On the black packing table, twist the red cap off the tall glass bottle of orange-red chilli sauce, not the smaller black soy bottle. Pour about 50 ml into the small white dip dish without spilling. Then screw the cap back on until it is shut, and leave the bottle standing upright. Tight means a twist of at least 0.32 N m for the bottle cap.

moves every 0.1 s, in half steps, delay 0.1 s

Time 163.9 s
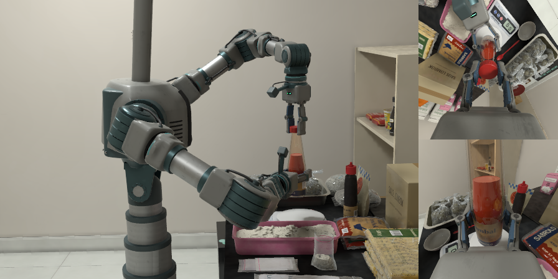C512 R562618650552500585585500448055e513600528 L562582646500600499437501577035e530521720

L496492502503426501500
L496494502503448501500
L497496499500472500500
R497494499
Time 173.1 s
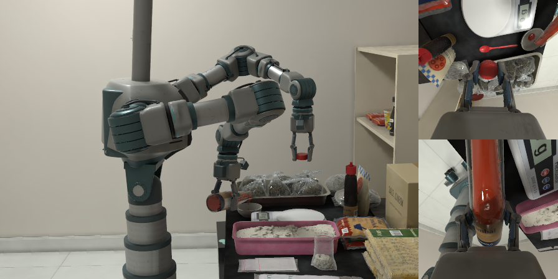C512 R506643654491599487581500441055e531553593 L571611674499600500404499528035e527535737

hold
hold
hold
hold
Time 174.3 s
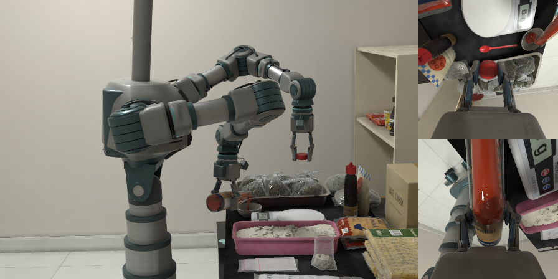C512 R506643654491599487581500441055e531553593 L571611674499600500404499528035e527535737

hold
hold
hold
hold
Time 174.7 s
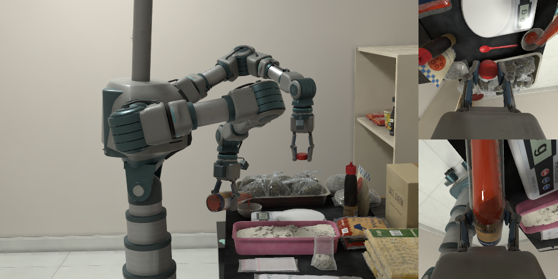C512 R506643654491599487581500441055e531553593 L571611674499600500404499528035e527535737

R500488500496500502500
R500484500493500505500
R498486501
hold
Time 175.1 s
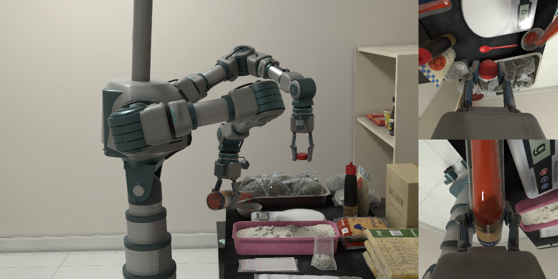C512 R506642654489598484581500441055e531553593 L571610674499600500404499528035e527535737

hold
hold
hold
hold
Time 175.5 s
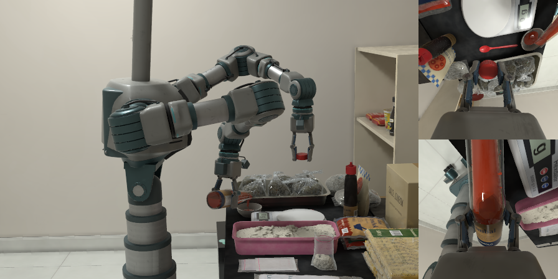C512 R506642654488598484581500441055e531553593 L571611674499600500404499528035e527535737

hold
hold
hold
hold
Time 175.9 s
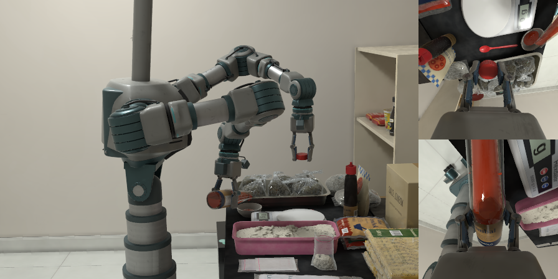C512 R506642654488598484581500441055e531553593 L571611674499600500404499528035e527535737

hold
hold
hold
hold
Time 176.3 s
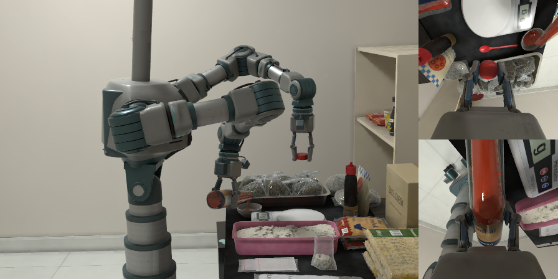C512 R506642654488598484581500441055e531553593 L571611674499600500404499528035e527535737

hold
hold
hold
hold
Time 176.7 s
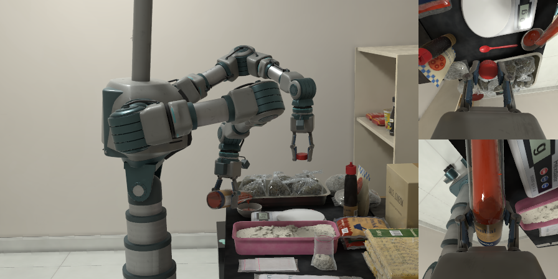C512 R506642654488598484581500441055e531553593 L571611674499600500404499528035e527535737

hold
hold
hold
hold
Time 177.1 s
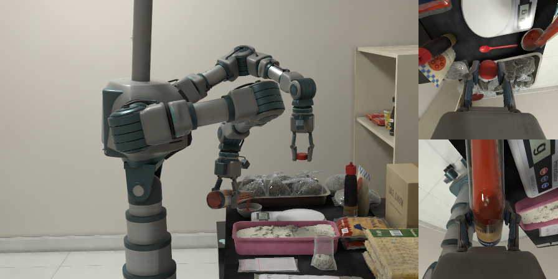C512 R506642654488598484581500441055e531553593 L571611674499600500404499528035e527535737

hold
hold
hold
hold
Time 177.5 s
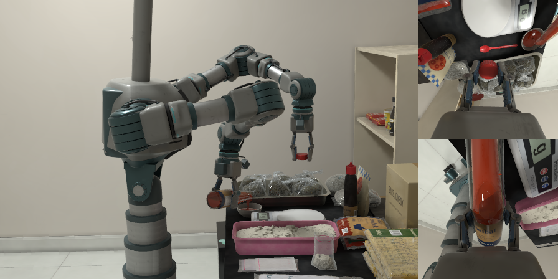C512 R506642654488598484581500441055e531553593 L571611674499600500404499528035e527535737

hold
hold
hold
hold
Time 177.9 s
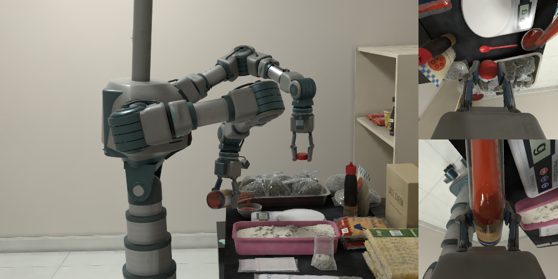C512 R506642654488598484581500441055e531553593 L571611674499600500404499528035e527535737

hold
hold
hold
hold
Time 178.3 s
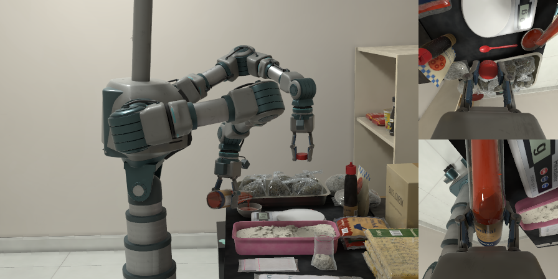C512 R506642654488598484581500441055e531553593 L571611674499600500404499528035e527535737

hold
hold
hold
hold
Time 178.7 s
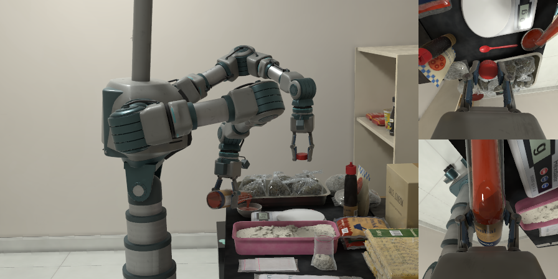C512 R506642654488598484581500441055e531553593 L571611674499600500404499528035e527535737

hold
hold
hold
hold
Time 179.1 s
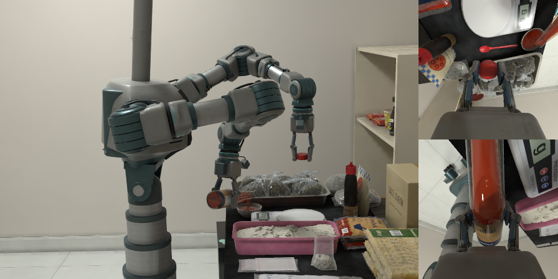C512 R506642654488598484581500441055e531553593 L571611674499600500404499528035e527535737

hold
hold
hold
hold
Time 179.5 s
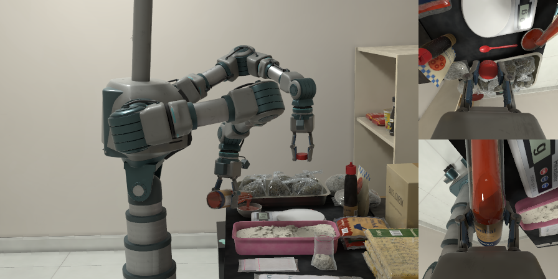C512 R506642654488598484581500441055e531553593 L571611674499600500404499528035e527535737

hold
hold
hold
hold
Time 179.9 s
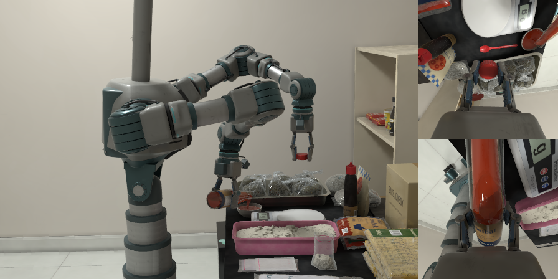C512 R506642654488598484581500441055e531553593 L571611674499600500404499528035e527535737

hold
hold
R497498499501500497500
R497512497511500491500
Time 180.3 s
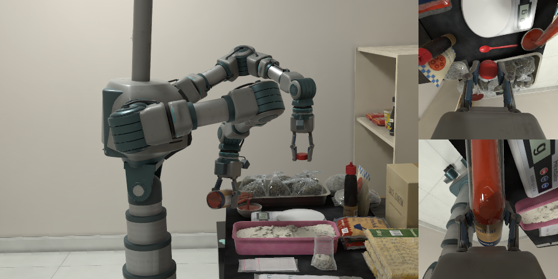C512 R506642654488598484581500441055e531553594 L571611674499600500404499528035e527535737

R496526495520500485500
R497530493523500482500e506514478
R498528494525500481500e510528466
R499516498525500481500e508520471
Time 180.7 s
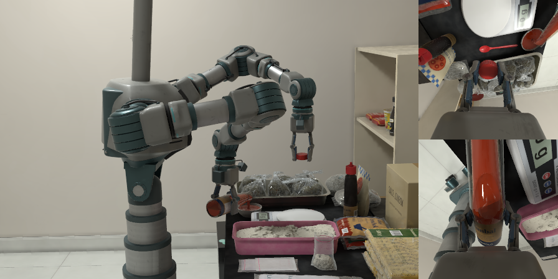C512 R506647654498600496581499441055e532554591 L571611674499600500404499528035e527535737

R498500501525500481500
R499488503525500481500
R502478504525500481500
R502478506524500484500
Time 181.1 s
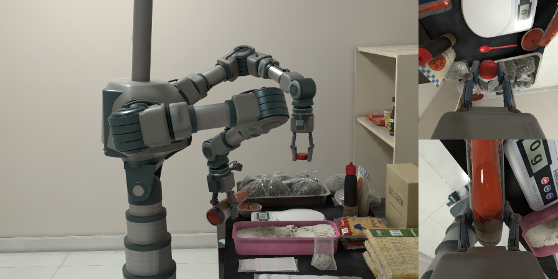C512 R506649654512598515581499441055e533557585 L571611674499600500404499528035e527535737

R504480505522500485500
R502486504515500489500
hold
hold
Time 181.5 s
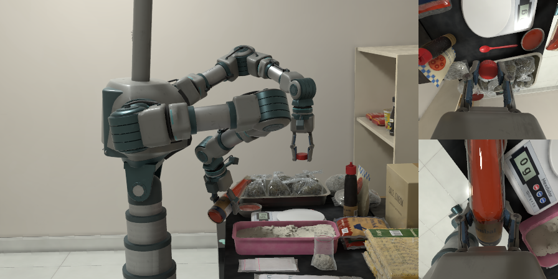C512 R507646656522593530581500441055e534558581 L571610674499600500404499528035e527535737

hold
hold
hold
hold
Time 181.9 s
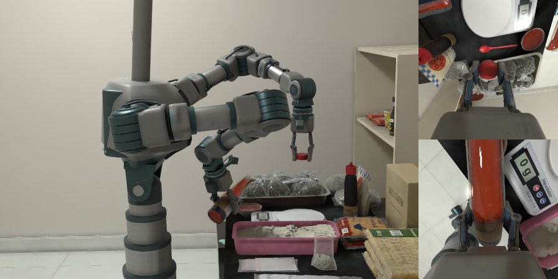C512 R507646656522593530581500441055e534558581 L571611674499600500404499528035e527535737

hold
hold
hold
hold
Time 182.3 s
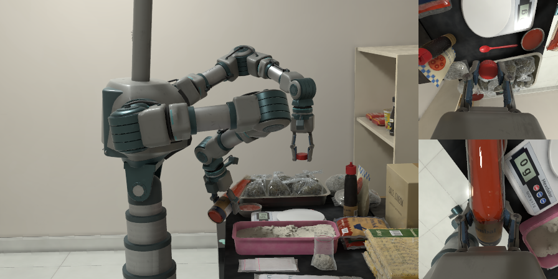C512 R507646656522593530581500441055e534558581 L571611674499600500404499528035e527535737

hold
hold
hold
hold
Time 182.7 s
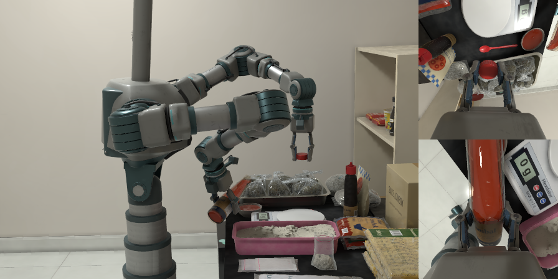C512 R507646656522593530581500441055e534558581 L571611674499600500404499528035e527535737

hold
hold
hold
hold
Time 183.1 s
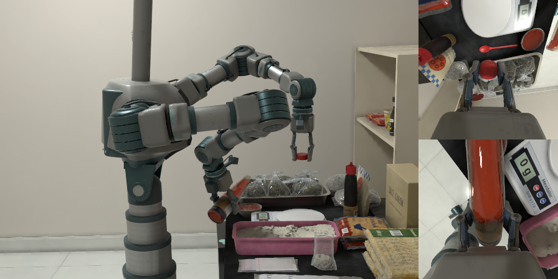C512 R507646656522593530581500441055e534558581 L571611674499600500404499528035e527535737

hold
hold
hold
hold
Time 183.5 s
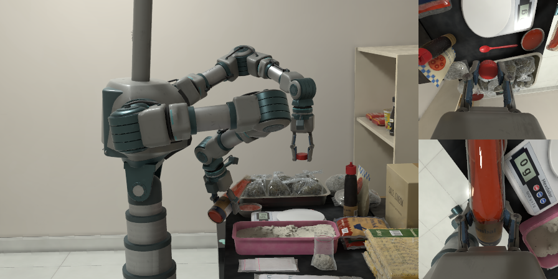C512 R507646656522593530581500441055e534558581 L571611674499600500404499528035e527535737

hold
hold
hold
hold
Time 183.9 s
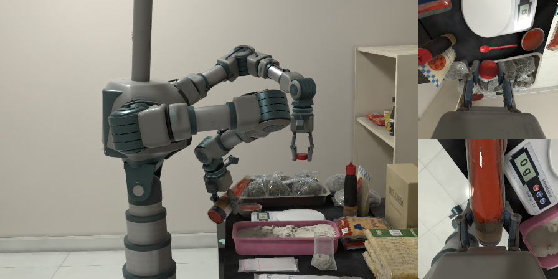C512 R507646656522593530581500441055e534558581 L571611674499600500404499528035e527535737

hold
R506486500506500493500 L497476493
R514474503514500488500 L494452485
R520464507522500485500 L492432480
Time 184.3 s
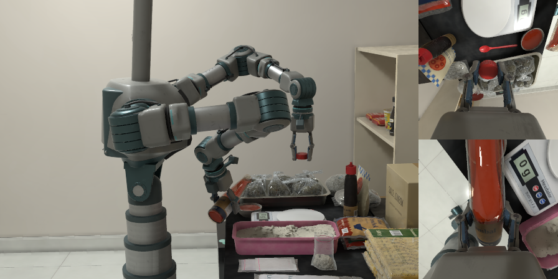C512 R508645656524592532581500441055e534558580 L571609674499600500404499528035e527535737

R525460509525498481500 L492420475
R533458508527498480500 L493416473
R538460504528500480500 L493416473e495464478
R544462497528500480500 L491416471e494462474
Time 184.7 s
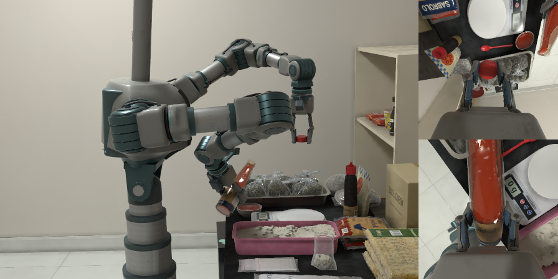C512 R514638658534581548581500441055e534558572 L570593669500600500404500528035e526529734

R549466493528498480500 L488420466e498468473
R556468490528498480500 L483438457e504474468
R561470486528498480500 L477456449e506476463
R562472483528496480500 L475478443e510482461
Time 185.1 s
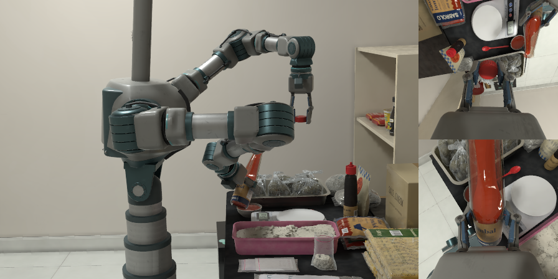C512 R527630658546560566582501442055e532565554 L567576660499600500404499528035e525519726

R562472483528496480500 L474492442e512486461
R564472482528498480500 L474498448
R564474482530498479500 L480498461
R564472482530496479500 L487498479
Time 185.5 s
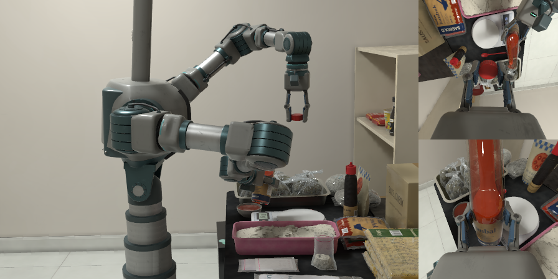C512 R540626655551540576583501444055e528573542 L563574649499600500404499528035e527516720

R562472483528496480500
R560472484527496480500
R556474484527498482500
R545480484523498486500
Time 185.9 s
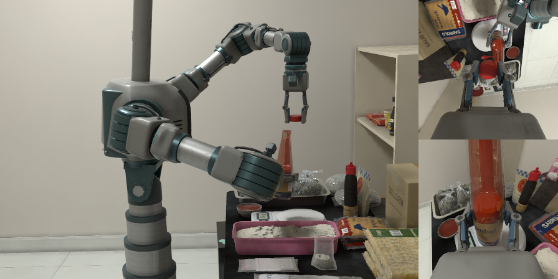C512 R554621652552515584585500447055e520587530 L562574647499600500404499528035e527516719

R531486487515500489500
R515490494
R504492498
hold
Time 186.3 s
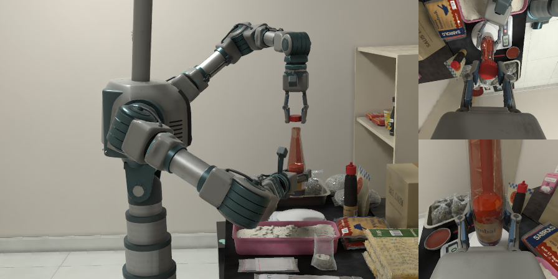C512 R562618649552501585585500448055e513599528 L562574647499600500404499528035e527516719

hold
hold
hold
L497510497
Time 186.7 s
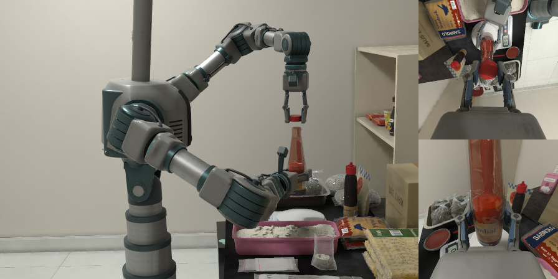C512 R562618649553501585585500447055e513599528 L562574647499600500404499528035e527516719

L497522497
L497526499
L497524499
L497520499
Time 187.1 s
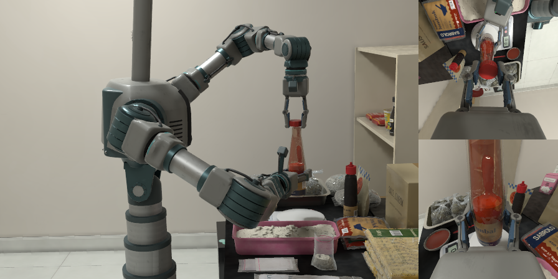C512 R562618649553501585585500447055e513599528 L562579646499600500404499528035e528518719

L497514499
L497508499
L496504502500502500500
L496500502503514501500
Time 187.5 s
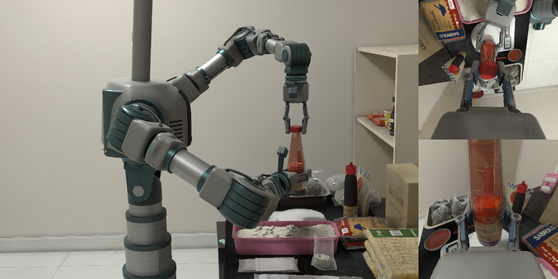C512 R562618649553501585585500447055e513599528 L562582646500600499404500528035e529519719

L496500500503530501500
L496500500503554501500e511514495
L496500502503576501500
L496500502501594502500e515524500
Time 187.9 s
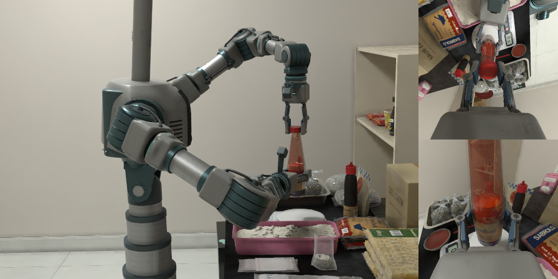C512 R562619649553500585585500447055e513599528 L562583646500600500413500549035e530521720

L496502502501604502500
L496500502503608501500
L496500500503606501500e514526498
L497500499503598501500
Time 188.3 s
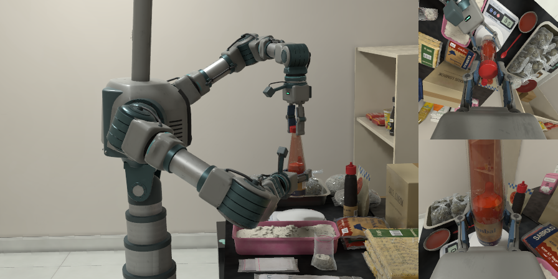C512 R562618649553500585585500447055e513599528 L562582646501600500471501596035e533526721

L496500500503590501500e512520497
L496500502500574500500
L496500502500558500500
L496500500503546501500
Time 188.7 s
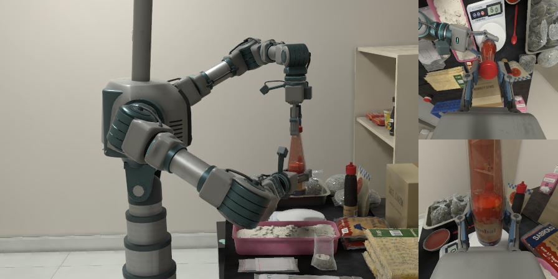C512 R562618649553500585585500447055e513599528 L562583646501600499535500593035e534530722

L497500499503536501500e506506493
L497500499501526502500
L496498500500520500500
hold
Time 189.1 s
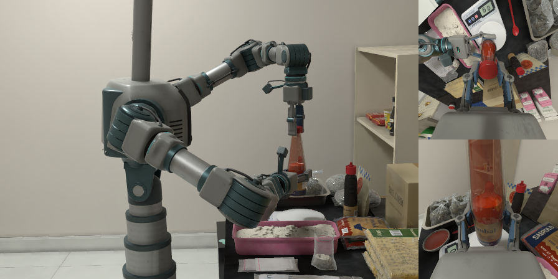C512 R562618649554501584584500446055e514599528 L562583646501600500558500581035e535531722

R496494502502496499500 L496500500503506501500
L496498500503506501500
hold
R497496499500500500500
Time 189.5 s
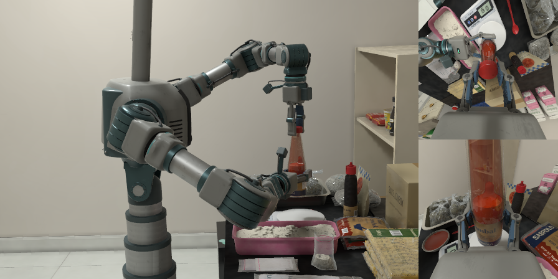C512 R562619649554500584584500446055e513599528 L562583646501600500561499579035e535531722

L496498500
hold
hold
R497496499500500500500
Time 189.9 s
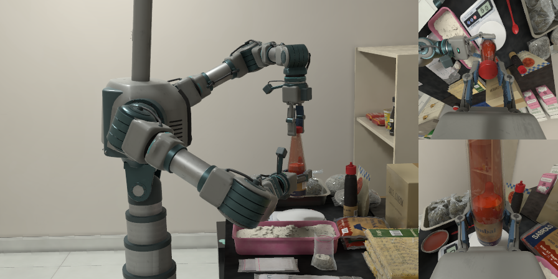C512 R562619649555500583583500445055e514599529 L562583646501600500562499579035e535532722

hold
hold
hold
R497496499500498500537
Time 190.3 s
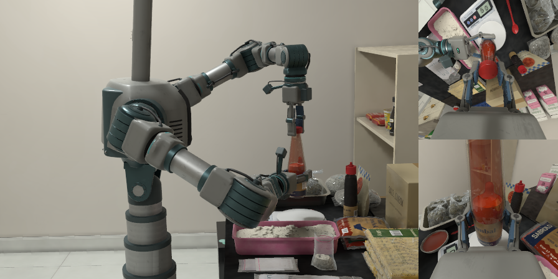C512 R562619649556500583583500444055e514599529 L562583646501600500562499578035e535532722

hold
hold
hold
R496496500500500500503
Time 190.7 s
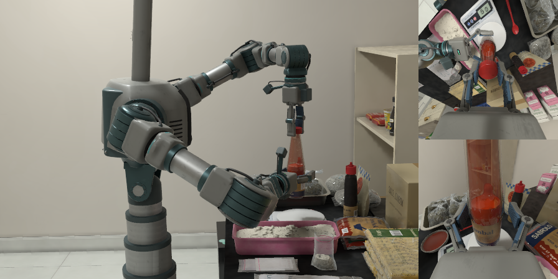C512 R562619649555500583583500445092e514599528 L562583646500600500563499578035e535532722

R490494491500494500500
R479494476500492500500
R468494455
R460494439502498499503
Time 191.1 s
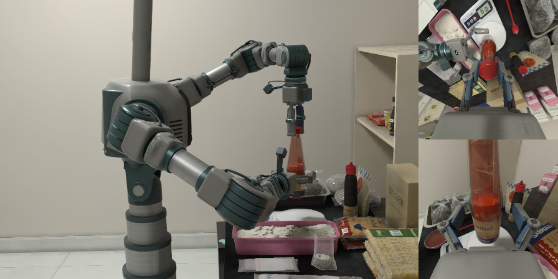C512 R561618647553501585585500447093e512599525 L562583647500600500563500578035e535532722

R456496434
R456498436
R463498446e450498456 L513494499
R473496461e461496468 L535496501
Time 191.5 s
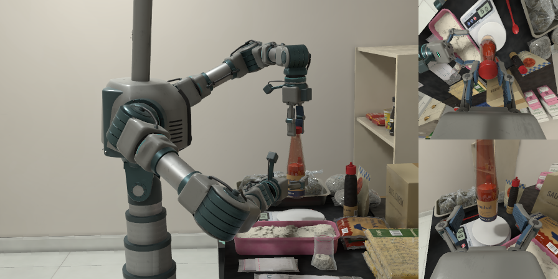C512 R552618633552500585585500448096e499600513 L562583646500600500563499578035e535532722

R485496478500500500500e474502483 L559498502
R493496492e489504494 L579500502
Re498504501 L590502502
L593500501
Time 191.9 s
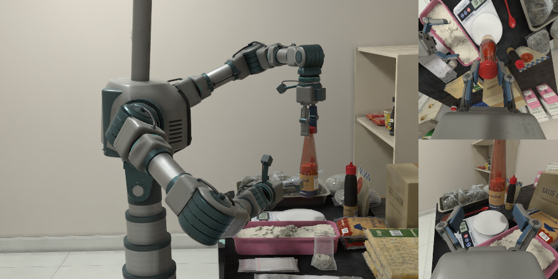C512 R548618627552500585585500448096e493599508 L574584647499600501563500578035e538534718

L593498501
L592498503
L590506502
L585516502e518524432
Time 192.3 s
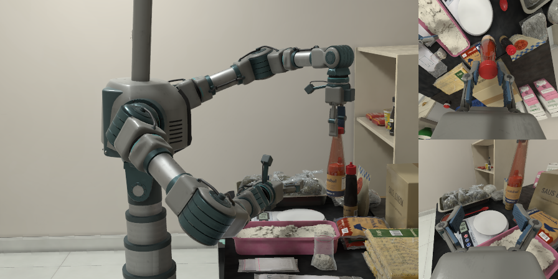C512 R548618627552500585585500448096e493599508 L596585647499600501563500578035e543538707

L564536502e513526447
L534556503
L510564504
L499564503
